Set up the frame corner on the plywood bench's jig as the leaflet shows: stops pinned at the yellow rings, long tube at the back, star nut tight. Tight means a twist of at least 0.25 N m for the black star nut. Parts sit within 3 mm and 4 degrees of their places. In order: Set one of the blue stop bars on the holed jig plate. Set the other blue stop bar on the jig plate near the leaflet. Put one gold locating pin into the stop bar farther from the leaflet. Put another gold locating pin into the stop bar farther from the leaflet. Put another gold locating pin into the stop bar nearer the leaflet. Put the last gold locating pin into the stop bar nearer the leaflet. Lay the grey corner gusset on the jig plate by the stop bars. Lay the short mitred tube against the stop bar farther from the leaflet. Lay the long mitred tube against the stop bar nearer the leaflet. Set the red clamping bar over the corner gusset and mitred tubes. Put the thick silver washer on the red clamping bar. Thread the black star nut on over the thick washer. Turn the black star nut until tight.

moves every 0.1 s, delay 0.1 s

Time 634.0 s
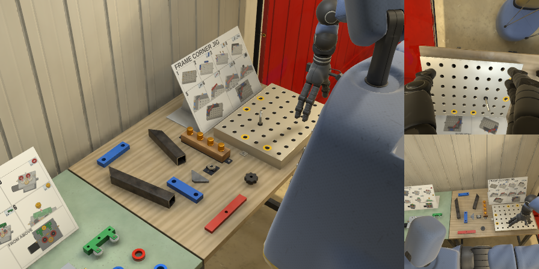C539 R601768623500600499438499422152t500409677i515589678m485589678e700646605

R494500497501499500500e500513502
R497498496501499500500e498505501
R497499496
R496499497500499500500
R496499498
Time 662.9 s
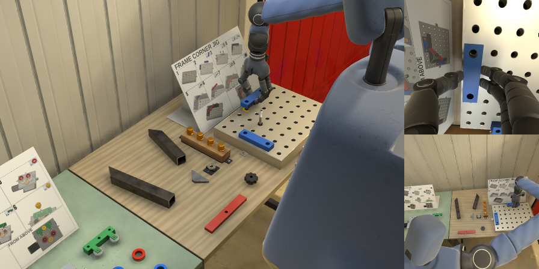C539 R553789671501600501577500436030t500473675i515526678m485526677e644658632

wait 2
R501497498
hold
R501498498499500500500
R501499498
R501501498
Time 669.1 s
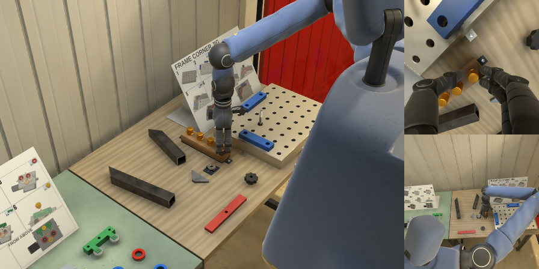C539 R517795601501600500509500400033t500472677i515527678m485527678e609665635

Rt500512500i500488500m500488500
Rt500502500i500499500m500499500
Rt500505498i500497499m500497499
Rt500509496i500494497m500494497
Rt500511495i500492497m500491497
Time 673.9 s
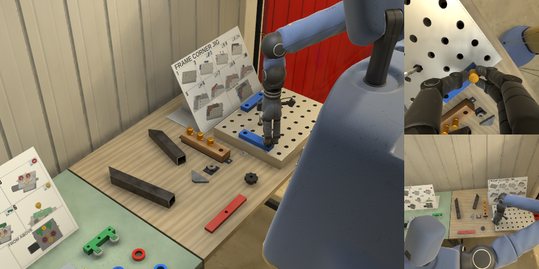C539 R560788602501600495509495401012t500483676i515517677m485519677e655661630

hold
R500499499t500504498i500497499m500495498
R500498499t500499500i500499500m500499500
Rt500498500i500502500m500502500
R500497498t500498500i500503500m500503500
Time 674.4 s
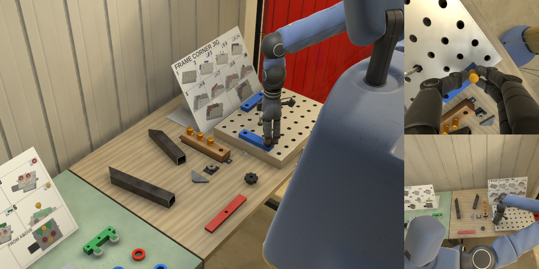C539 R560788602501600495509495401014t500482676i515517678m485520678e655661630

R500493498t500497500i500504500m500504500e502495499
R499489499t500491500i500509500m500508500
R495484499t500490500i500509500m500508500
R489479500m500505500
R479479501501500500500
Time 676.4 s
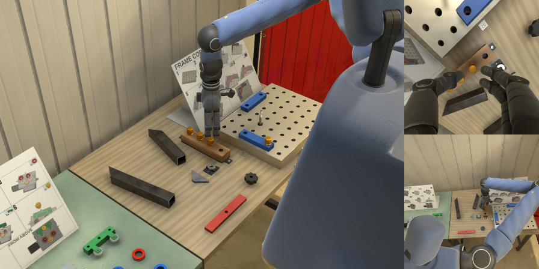C539 R507782609501600499509499400036t500470676i515529678m485529678e603654635

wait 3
R501499499
hold
R500499499
hold
hold
R500501498
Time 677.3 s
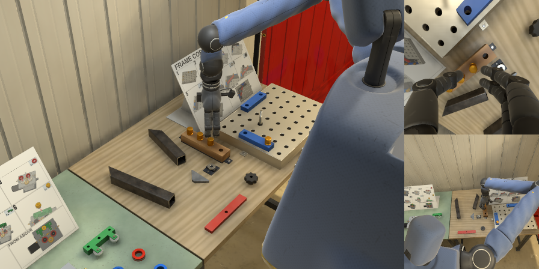C539 R507782609501600499509499400036t500470676i515529678m485529678e603654635

R500504498
R501508498
R501512498
R500516498
R500517499e496508500
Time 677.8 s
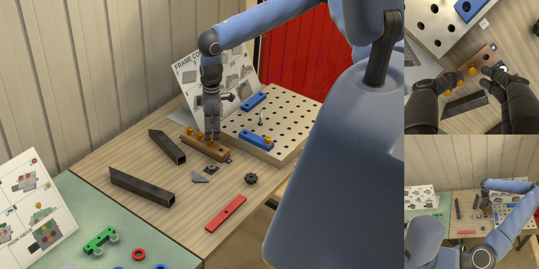C539 R507788609501600499509499400036t500470676i515529678m485529678e601658635

R501516499
R500512499501500500500
R500507498
R500502498
hold
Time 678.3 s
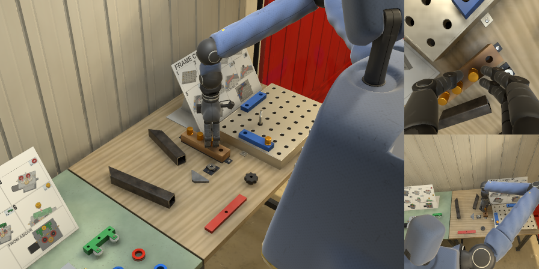C539 R507795609501600500509500400036t500470676i515529678m485529678e599660635

hold
R500499499
hold
Rt500503500i500497500m500496500
Rt500511500i500489500m500489500
Rm500489500
Rt500510500i500489500m500490500
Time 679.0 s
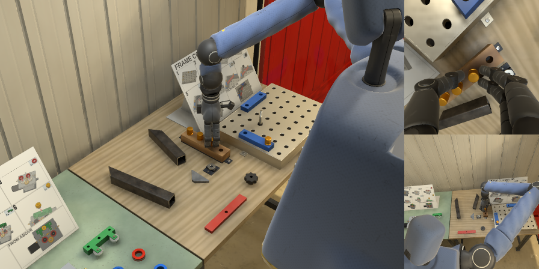C539 R507795609501600500509500400024t500477676i515523678m485523678e600660635

Rt500502500i500499500m500498500
Rt500505498i500497498m500496498
Rt500509496i500494497m500493497
Rt500510496i500492497m500492497
R500497498m500492498
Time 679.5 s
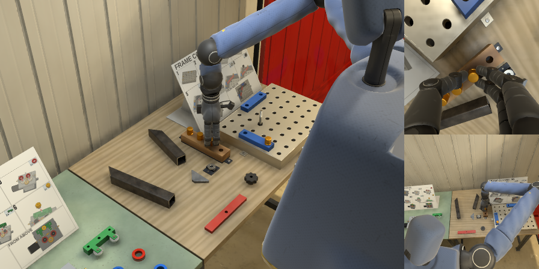C539 R507795609501600500509500400013t500482675i515518677m485517677e600660635

R500494498
R500490498
R501482499
R502473500m500493497
R507465501
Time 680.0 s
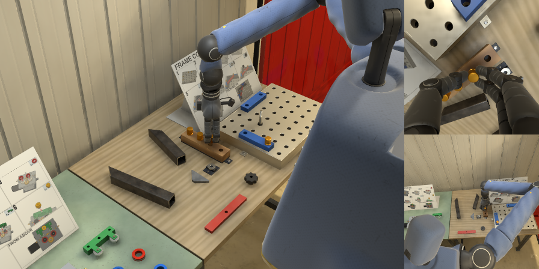C539 R508790609501600500509500400012t500482676i515518677m485517678e601659635

R514463502e522482501
R523467504499500500500e529484500
R530473507498500499500
R539482510
R544490512499500499500
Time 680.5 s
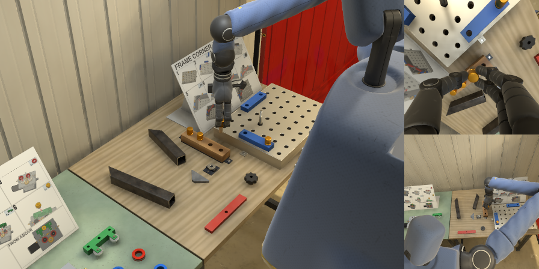C539 R521773613501600499509499400012t500482676i515518677m485516677e620650635

R543499510498500499500
R537505509e540506497
R528509506e528506497
R520511504e521506498
R511509502499500499500
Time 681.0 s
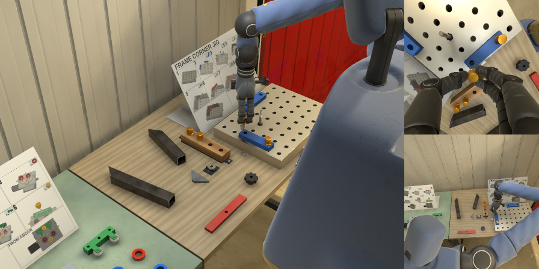C539 R539777617501600497509496400012t500482676i515518677m485516677e638653633

R505506500
R501503499500500500500
hold
hold
hold
R500498498
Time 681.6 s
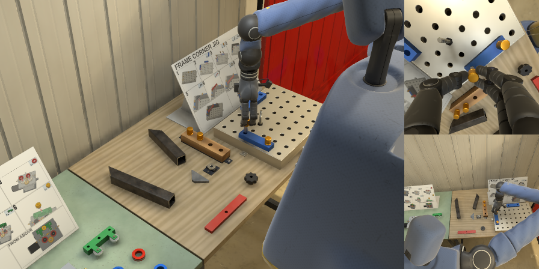C539 R541779618501600496509496401012t500482676i515518677m485516677e639654633

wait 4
R500499498
R499500498
R499502498
R499503498
R499503498
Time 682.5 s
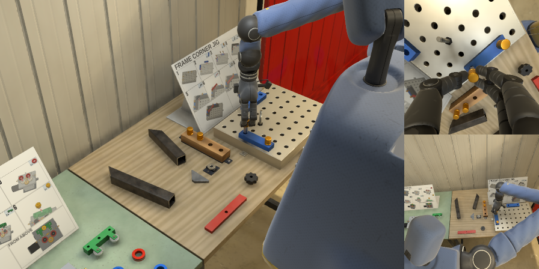C539 R540780617501600496509496401012t500482676i515518677m485516677e638655633

R500503498
R501504498
R501504499
R500504499
R500504498
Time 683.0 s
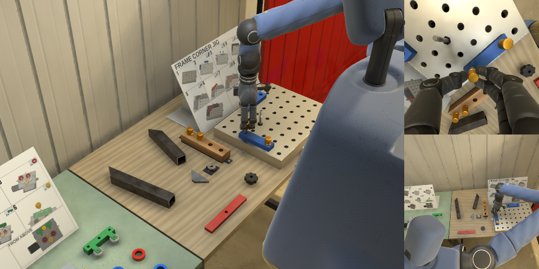C539 R540783617501600496509496401012t500482676i515518677m485516677e637656633

R500504498
R500504499
R500504499
R500503498
R500503498
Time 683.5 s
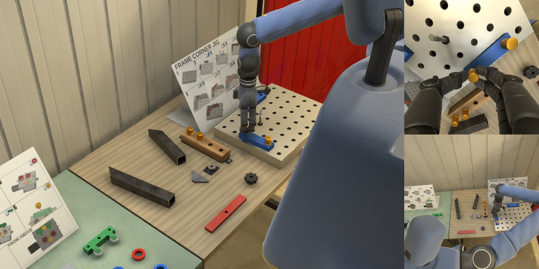C539 R540786617501600496509496401012t500482676i515517677m485516677e637657634

R501504498
R501503499
R500502499
hold
hold
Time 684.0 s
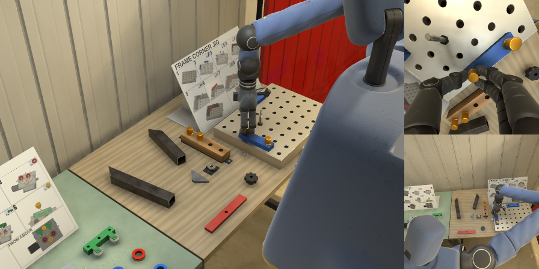C539 R540788617501600496509496401012t500483675i515518677m485516677e636658634

Rt500507498i500495499m500495499
R500499498t500502499i500498499m500498499
R500498498t500499500i500501500m500501500
R500497498t500498500i500502500m500502500
R500494499t500497500i500503500m500503500
R499489499t500496500i500504500m500504500e503494500
R495483498501500500500t500491500i500509500m500509500e498492500
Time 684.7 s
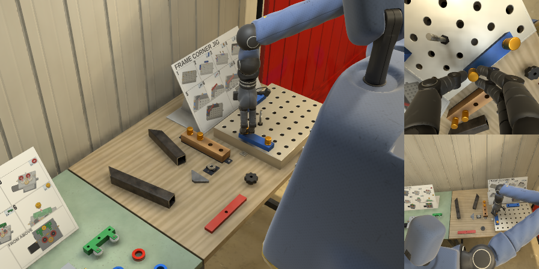C539 R540786618501600496509496401019t500479676i515521677m485520678e637657634

R488478497e493490501
R477479498t500494501i500505501
R467482499501500500500
R457490498m500502501
R450495497501500500500m500501500
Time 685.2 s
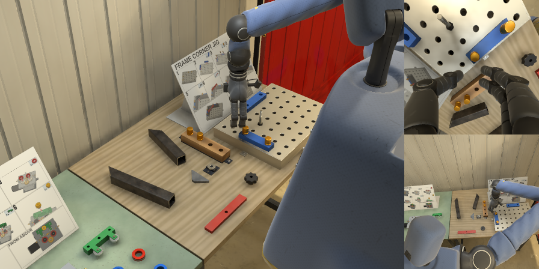C539 R529778617501600497509497400035t500470677i515529678m485527678e629653634

R447500496502500500500e447498501
R449502496e449499499
R457505497e458503498
R467508498501500501500e466506497
R478508498
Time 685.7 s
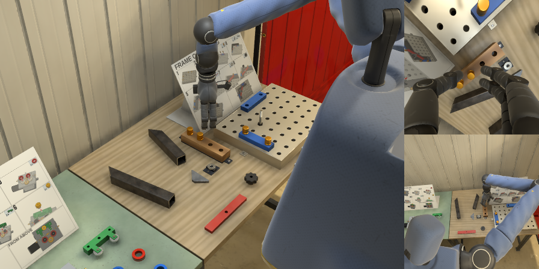C539 R503780617502600498509498400035t500470677i515528678m485528678e602652635

R487505498
R494503498501500501500
R498500499
hold
hold
hold
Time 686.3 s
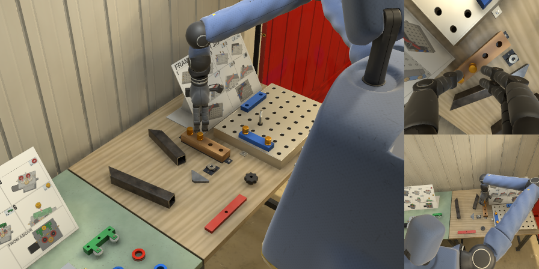C539 R497783617501600500509500400035t500470677i515528678m485528678e595654634

R501500498
R501503499
R501508499
R501512499
R500516498
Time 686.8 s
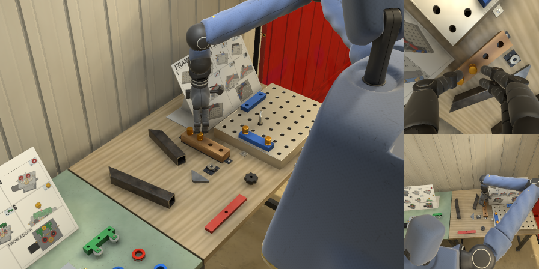C539 R498785617501600500509500400035t500470677i515528678m485528678e595655634

R500518498
R500516499
R500512499
R501507498
R501503498
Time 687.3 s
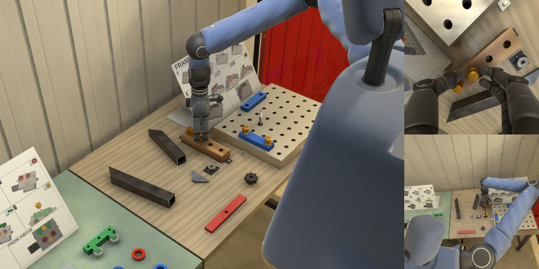C539 R498795617501600500509499400035t500470677i515528678m485528678e593661634

hold
hold
hold
Rt500509500i500491500m500492500
Rt500512500i500488500m500489500
Rt500512500i500488500m500489500
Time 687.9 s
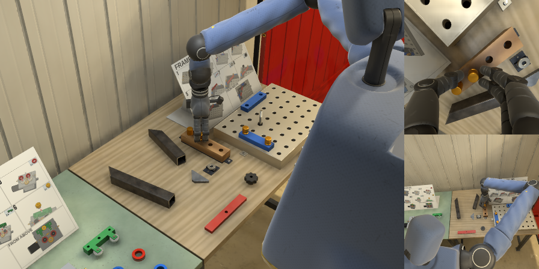C539 R498795617501600500509500400023t500477677i515522678m485523678e593661634

Rt500502499i500498499m500499500
Rt500505498i500496498m500497499
Rt500509496i500493497m500494498
Rm500493498
Rt500506498i500495499m500495498
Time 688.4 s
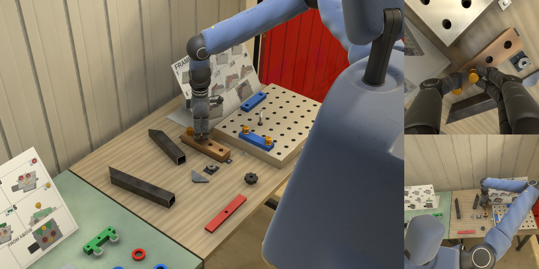C539 R498795617501600500509500400013t500482676i515517677m485519678e593661634

R500496499t500506498i500495499m500494498
R500492499t500507498
R501484499e502491500
R501474499
R505466502t500508497i500494498m500493498
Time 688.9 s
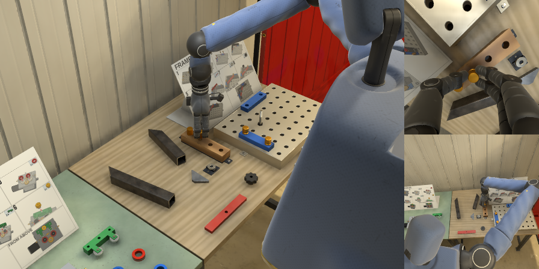C539 R498789617500600500509500400013t500483676i515517678m485518678e594657634

R510461507t500509496i500493497m500492497
R517463515t500510496i500492497
R524470522m500491497e528485501
R531481529499500499500t500510496
R536490534
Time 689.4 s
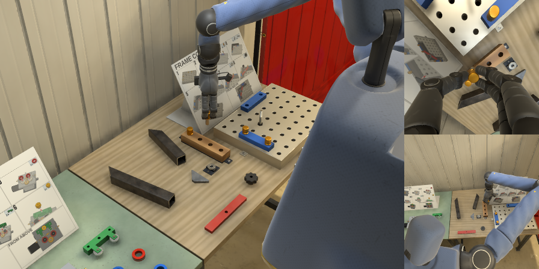C539 R508773627500600499509499400012t500483676i515517678m485518678e609649635

R540495538
R541497539499500500500e539502499
R541498539e537502498
R540498538e533502497
R538500536500500499500
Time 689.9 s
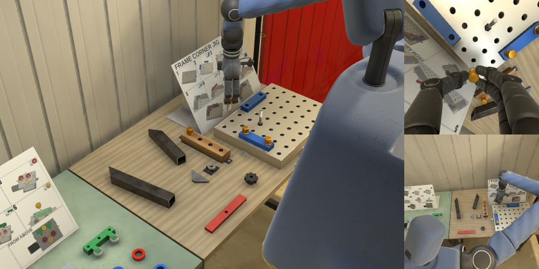C539 R530772648500600497509497400012t500483676i515517678m485518678e631649634

R534502532
R528505527
R522510520500500500500
R514511512
R507509505
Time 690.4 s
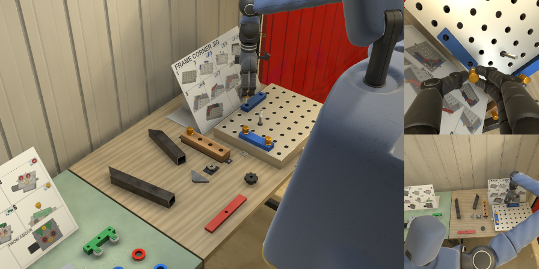C539 R545777662501600496509496401012t500483676i515517678m485518678e641653633

R502504500
R500500499
hold
hold
hold
R500498498
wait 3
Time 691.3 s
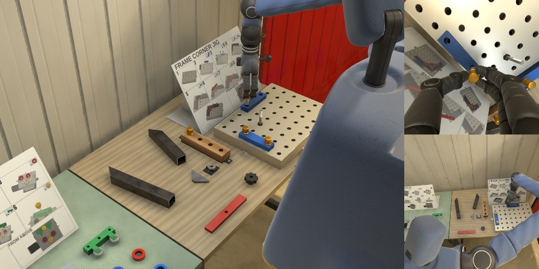C539 R545779662501600496509496401012t500483676i515517678m485518678e641654633

hold
hold
hold
R500497498
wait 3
R500499498
R500500499499501499500
R500501499
R500502499e495500501
R501503498e497501501
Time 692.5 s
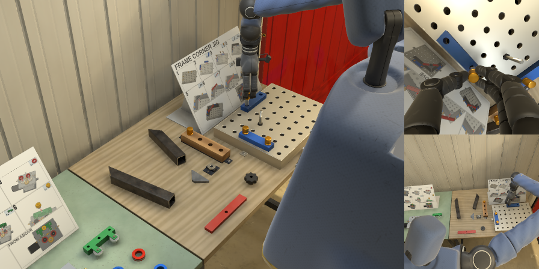C539 R545780662502600495508495400012t500483676i515517678m485518678e639654633

R501503498e497502501
R501504498
R500504499m500490497
R500504499
R500503498
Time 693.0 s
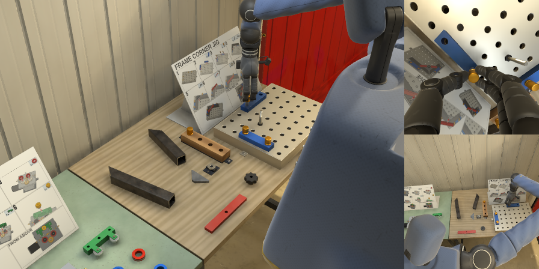C539 R545783662502600495508495400012t500483676i515517678m485518678e639654633

R500503498
R500503498
R500504498
R500504498
R500503498
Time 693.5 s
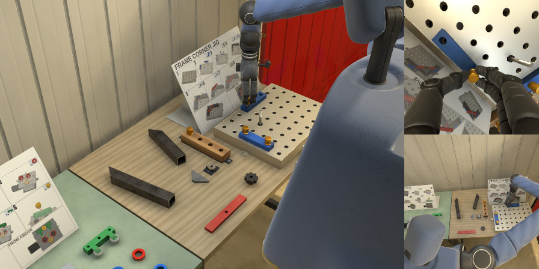C539 R545786662502600495508495400012t500483676i515516678m485518678e638656633

R500503498
R501503499
R501502499
R500500498
hold
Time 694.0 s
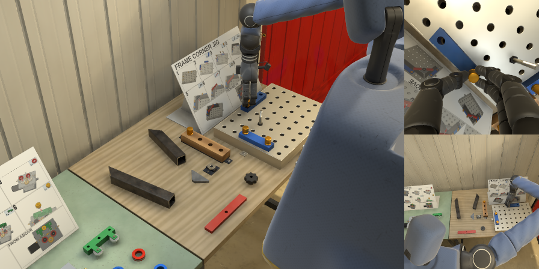C539 R545788662502600496508495400012t500483676i515516678m485518678e638656633

hold
Rt500505498i500496499m500495498
R500499498t500500501i500499500m500499500
R500498498t500499500i500502500m500502500
R500497498t500498500i500503500m500503500
R500494498t500497499i500504500m500504500
R499488498t500492500i500509500m500508500
R495478495501498500500t500490500i500509500m500508500
R490471491501495500500
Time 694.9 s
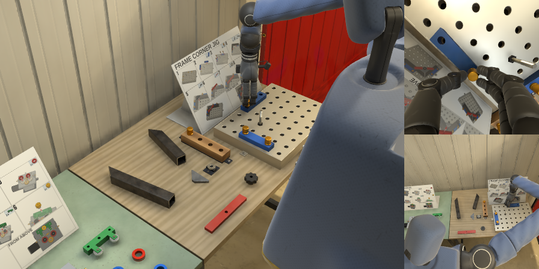C539 R545785662502600496509495400025t500476676i515523678m485524678e639655633

R481469486500492500500
R473471480500489500500
R463479474501486500500e468488503
R457488470501484500500e459488503
R453493467500482500500e456494503
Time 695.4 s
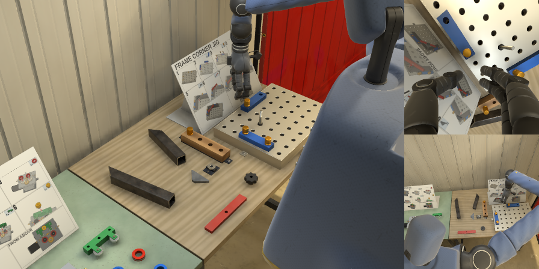C539 R530772652501600497528497404036t500470676i515528678m485529678e627648634

R454497467500481500500e456499502
R454499467501481500500e453497500
R453498467501481501500
R454498467501482501500
R457500468500483501500
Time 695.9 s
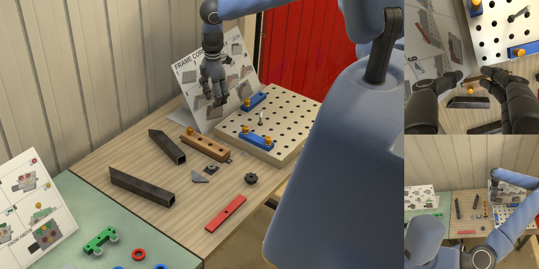C539 R505771636502600499559498420036t500470676i515528678m485529678e602646634

R462506473500485501500e460502495
R470513479500488501500
R480519485500492501500
R488520490500495501500
R495516495
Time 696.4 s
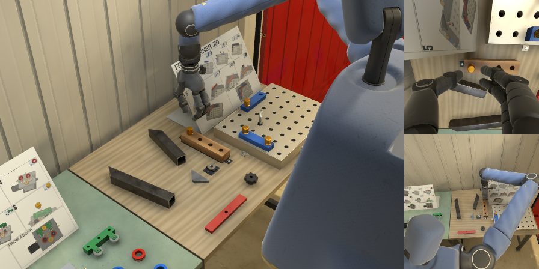C539 R488778625502600499576498435036t500470676i515528678m485529678e586649632

R499510497
R500503498
hold
hold
R500499499
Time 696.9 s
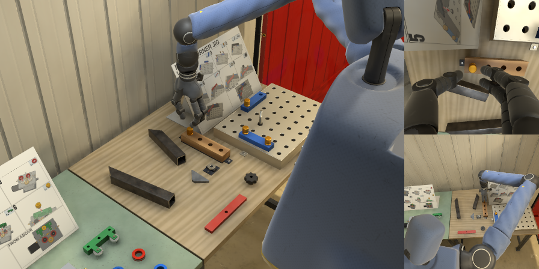C539 R487782624501600500577499436036t500470676i515528678m485529678e585651632

hold
hold
hold
R500500498
R500503499
R501508500
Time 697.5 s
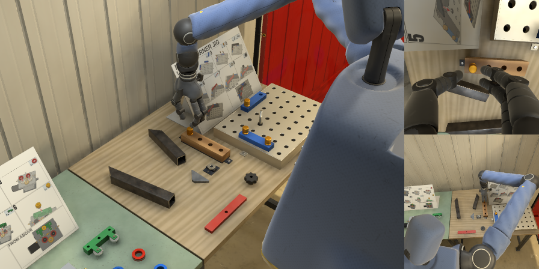C539 R487783624501600500577499436036t500470676i515528678m485529678e585652632

R501513500
R501516500
R500517500
R500515499
R501513498e497506500
